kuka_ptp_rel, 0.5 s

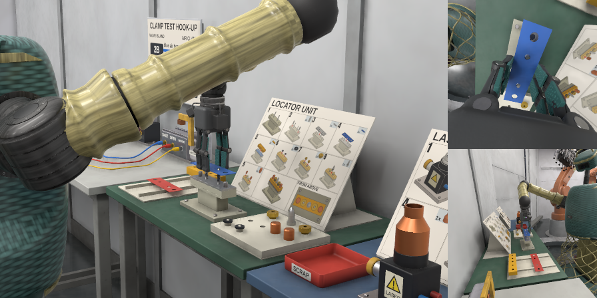R joints 118 23 64 109 111 70 -4, 656 32 131, 0 0 -100, 98 -17 0, 43. Torso joints 574. Camera -411 -1201 520, 65 73 -21, 74 -67 0

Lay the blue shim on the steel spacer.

PTP_REL {A1 -1.67, A2 -0.53, A3 -1.37, A4 0.26, A5 -2.06, A6 -1.95, A7 0.87}
GRIP(33.6)
